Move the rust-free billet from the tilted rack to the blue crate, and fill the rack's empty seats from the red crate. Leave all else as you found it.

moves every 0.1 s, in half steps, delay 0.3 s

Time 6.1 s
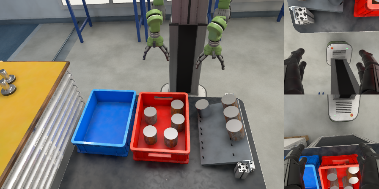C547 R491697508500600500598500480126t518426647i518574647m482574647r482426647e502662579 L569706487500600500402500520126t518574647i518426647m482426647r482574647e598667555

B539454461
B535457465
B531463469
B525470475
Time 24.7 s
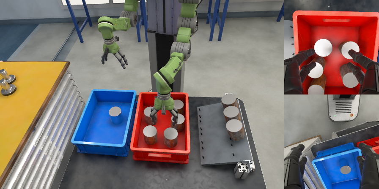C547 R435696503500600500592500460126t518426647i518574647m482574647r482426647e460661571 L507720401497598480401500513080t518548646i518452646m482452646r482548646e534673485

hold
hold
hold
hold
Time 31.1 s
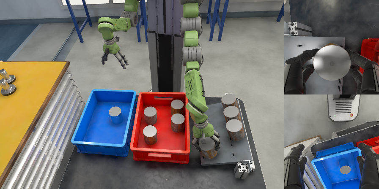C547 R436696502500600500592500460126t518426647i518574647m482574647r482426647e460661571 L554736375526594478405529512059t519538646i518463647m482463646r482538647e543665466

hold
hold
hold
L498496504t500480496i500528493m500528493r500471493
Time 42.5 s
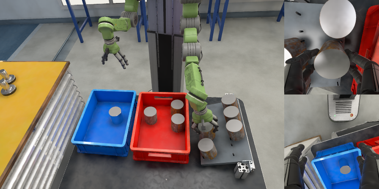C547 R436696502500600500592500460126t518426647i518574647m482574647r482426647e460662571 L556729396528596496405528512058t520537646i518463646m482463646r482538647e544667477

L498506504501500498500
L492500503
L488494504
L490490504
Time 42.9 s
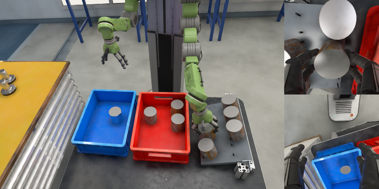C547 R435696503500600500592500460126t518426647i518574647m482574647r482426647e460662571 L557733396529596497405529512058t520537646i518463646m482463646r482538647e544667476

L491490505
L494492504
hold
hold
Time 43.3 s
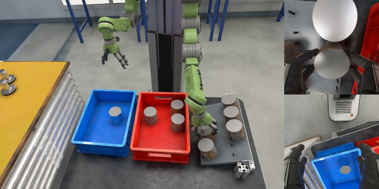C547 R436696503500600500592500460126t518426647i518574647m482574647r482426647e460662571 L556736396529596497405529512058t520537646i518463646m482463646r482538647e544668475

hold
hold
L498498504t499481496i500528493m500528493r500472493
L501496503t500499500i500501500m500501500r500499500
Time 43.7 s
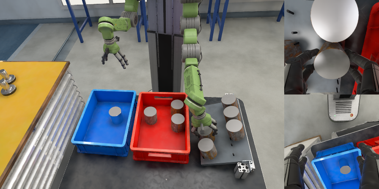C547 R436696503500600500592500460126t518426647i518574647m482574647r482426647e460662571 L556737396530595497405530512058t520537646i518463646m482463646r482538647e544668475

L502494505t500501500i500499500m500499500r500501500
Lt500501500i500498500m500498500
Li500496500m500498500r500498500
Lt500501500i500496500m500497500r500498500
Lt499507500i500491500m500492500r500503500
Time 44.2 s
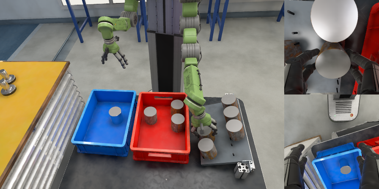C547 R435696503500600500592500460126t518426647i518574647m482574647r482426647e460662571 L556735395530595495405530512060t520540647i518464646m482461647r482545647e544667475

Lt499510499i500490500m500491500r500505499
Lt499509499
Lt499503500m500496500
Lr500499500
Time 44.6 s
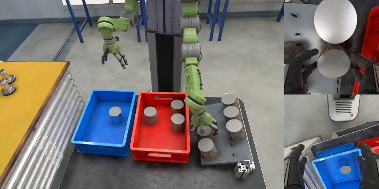C547 R435696503500600500592500460126t518426647i518574647m482574647r482426647e460662571 L556735395529595495405530512071t519544647i518457647m482457647r482548647e544667475

hold
hold
hold
L498500504
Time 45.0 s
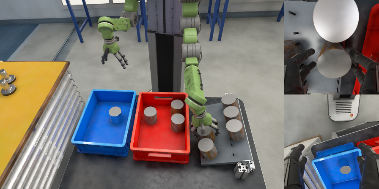C547 R435696503500600500592500460126t518426647i518574647m482574647r482426647e460662571 L557736396529596496405529512082t518550646i518451646m482451647r482550646e544668475

L498502506
hold
hold
hold
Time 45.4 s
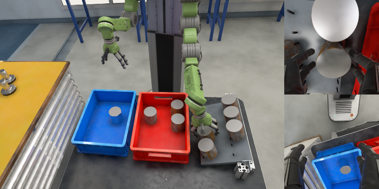C547 R435696503500600500592500460126t518426647i518574647m482574647r482426647e460662571 L556737396529596497405529512082t518549647i518451646m482451647r482549646e544668475

L495478502
L490460504t500497500i500503500m500503500r500497500
L484450506500498500500t500494500i500508500m500508500r500492500
L481448509500494500500t500498500i500502500m500502500r500498500
L483452510496480500500t500494500i500509500m500508500r500491500
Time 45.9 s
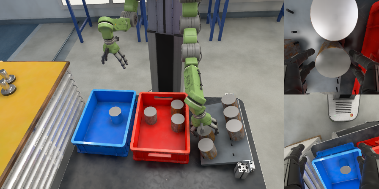C547 R435696503500600500592500460126t518426647i518574647m482574647r482426647e460662571 L556734396529596496405529512082t518549647i518451646m482451647r482549646e544667476

L485462511493468501500t500501500i500498500m500498500r500502500
L485468511492464503500
L486472514492464503500r500504500
L482476516490464502500
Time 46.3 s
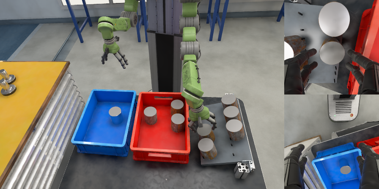C547 R435696503500600500592500460126t518426647i518574647m482574647r482426647e460662571 L552724398529596497404529502070t518544647i518458647m482457647r482543646e542665477

L479478519490464502500
L475484522492464503500
L473488523492464503500
L472494525492464503500
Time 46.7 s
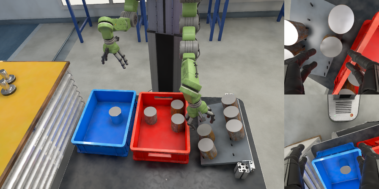C547 R435696503500600500592500460126t518426647i518574647m482574647r482426647e460662571 L548719401527596497407526474075t518546647i518454647m482455647r482546647e541666479

L470496524492464503500
L469500526492464503500
L469500526490464502500
L472502525490464502500
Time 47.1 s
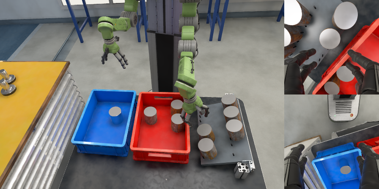C547 R435696503500600500592500460126t518426647i518574647m482574647r482426647e460662571 L542717406525597498417521448076t518546647i518454646m482455647r482546647e540667483

L473504523492464503500
L475508524492464503500
L473508523492464503500
L473510523492464503500
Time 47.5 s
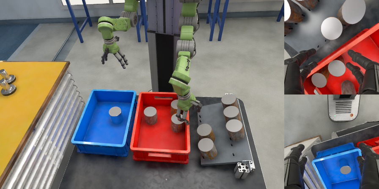C547 R435696503500600500592500460126t518426647i518574647m482574647r482426647e460662571 L536717411524597498434515426076t518546647i518454646m482455647r482546647e539670487

L473512523492464503500
L473514523490464502500
L475516524490464502500
L477518523492464503500
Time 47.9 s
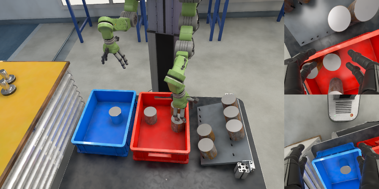C547 R435696503500600500592500460126t518426647i518574647m482574647r482426647e460662571 L530720416522597498456508410076t518546647i518454646m482455647r482546647e537673490

L479516519492468503500
L486510512495482502500
hold
hold
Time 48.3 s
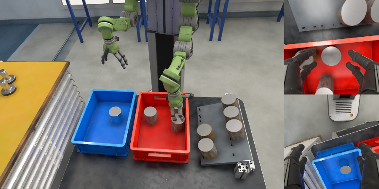C547 R435696503500600500592500460126t518426647i518574647m482574647r482426647e460662571 L525723420521598497482501402076t518546647i518454646m482455647r482546647e537677494

hold
L501498503
L501502503
L500516500
L498532499
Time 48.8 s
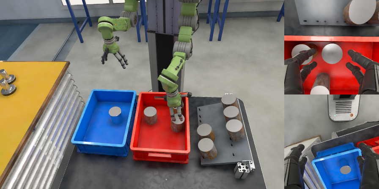C547 R435696503500600500592500460126t518426647i518574647m482574647r482426647e460662571 L523724421520598497487500401076t518546647i518454646m482455647r482546647e537677495

L498548499
L500558500
L501556503
L501548503t500497500i500503500m500503500r500497500
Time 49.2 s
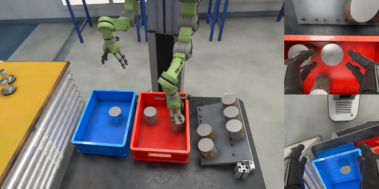C547 R435696503500600500592500460126t518426647i518574647m482574647r482426647e460662571 L523731421521598497487500401076t518546647i518454646m482454647r482546647e537679494

L499538502t500495500i500505500m500505500r500495500
L499530502i500505500r500495500
L501516503t500495500i500505500m500505500r500495500
Lt501500500i500505500m500505500r500495500
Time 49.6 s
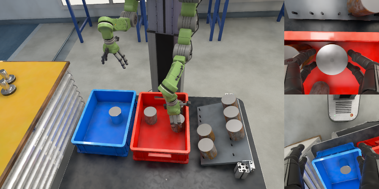C547 R435696503500600500592500460126t518426647i518574647m482574647r482426647e460662571 L523742421521598497487500401072t518544647i518456646m482456647r482544647e537682495

L501500503t500501500i500505500m500505500r500495500
L501500503500498500500t500499500i500501500m500501500r500499500
Lt500485498i500520497m500520497r500479497
Lt500470493i500539488m500539488r500460488
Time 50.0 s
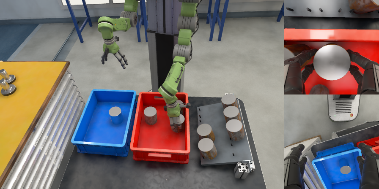C547 R435696503500600500592500460126t518426647i518574647m482574647r482426647e460662571 L523744421520598497487500401066t519542647i518460647m482461647r482540647e537682495

Lt500461487i500552477m500552477r500447477
hold
hold
Li500551478r500449478
Lt499464488
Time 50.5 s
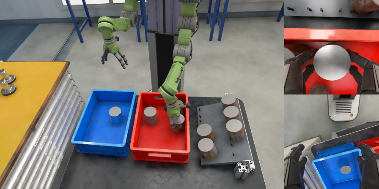C547 R435696503500600500592500460126t518426647i518574647m482574647r482426647e460662571 L523745421520598497488500401060t519538646i518462646m482463646r482538646e537682495

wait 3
L500498500
L501496498
hold
hold
L500484496499500502500
L496468488500500506500
L489444465498498514500
L480418444500498522500
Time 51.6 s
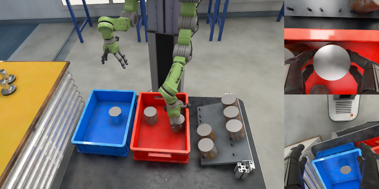C547 R435696503500600500592500460126t518426647i518574647m482574647r482426647e460662571 L523744421520598498488500401060t519538646i518462646m482463646r482538646e537682495

L474390437501500524500
L476360449501504522500
L483356473506512511500
L492360494510520502500
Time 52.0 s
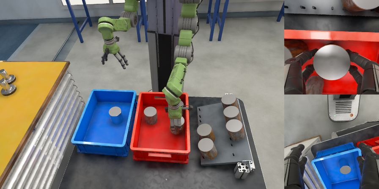C547 R435696502500600500592500460126t518426647i518574647m482574647r482426647e460662571 L520734411506600501488502401060t519538646i518462646m482463646r482538646e537677486

L495370507515524495500
L496364505515526495500
L494364504515526495500
L501376503515524495500
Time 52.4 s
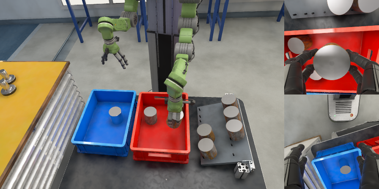C547 R435696503500600500592500460126t518426647i518574647m482574647r482426647e460662571 L518709408503600508476509403060t519538646i518462646m482463647r482538646e535663477

Re498504495 L520408493509526493500e495392476
L542440477502530490500
L564470462498534490500e511474474
L576488454494536489500e517494475
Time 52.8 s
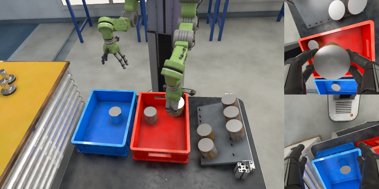C547 R435696503500600500592500460126t518426647i518574647m482574647r482426647e460662571 L519688408509598517458519411060t519539646i518463646m482464647r482538646e534640472

L583496452492536488500e520498478
L581494452491536490500e522498479
L578490453491534490500e524490480
L578488453489534489500
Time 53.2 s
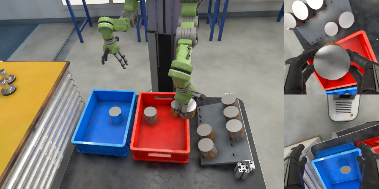C547 R435696502500600500592500460126t518426647i518574647m482574647r482426647e460662571 L535689398520597511438521424060t519539646i518463646m482464647r482538646e537639467

L578488453489536489500
L578490453489536489500
L578490453489536489500
L580488453489536489500
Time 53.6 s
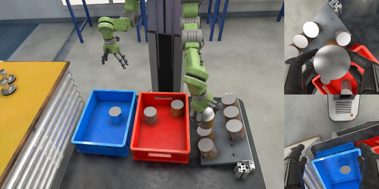C547 R435696503500600500592500460126t518426647i518574647m482574647r482426647e460662571 L553693386528596500422522442060t519539646i518463646m482464647r482538646e543641464

L579488455488536488500
L574490457488536486500
L559496473492536488500
L542504487497534492500
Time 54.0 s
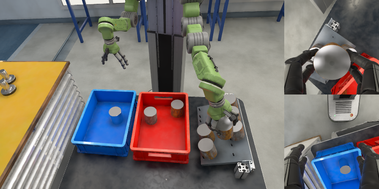C547 R436696502500600500592500460126t518426647i518574647m482574647r482426647e460662571 L571697374532594487411525463060t519539646i518463646m482464647r482538646e549643461

L528512501503534493500
L518518508506536492500
L514522514508536492500
L510528517507534494500
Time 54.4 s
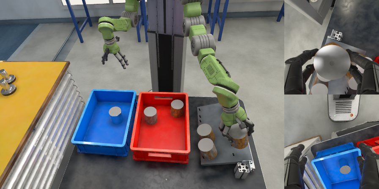C547 R436696502500600500592500460126t518426647i518574647m482574647r482426647e460662571 L582704369532592479406530487060t519539646i518463646m482464647r482538646e554646461

L508524512504522495500
L506516507499510497500
L500496504
L496480505
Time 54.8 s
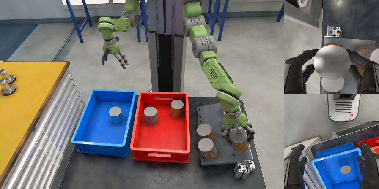C547 R436696502500600500592500460126t518426647i518574647m482574647r482426647e460662571 L586716371530593479406533511060t519539646i518463646m482464647r482538646e556650462

hold
hold
L499486508499500497500
L501500507500500496500
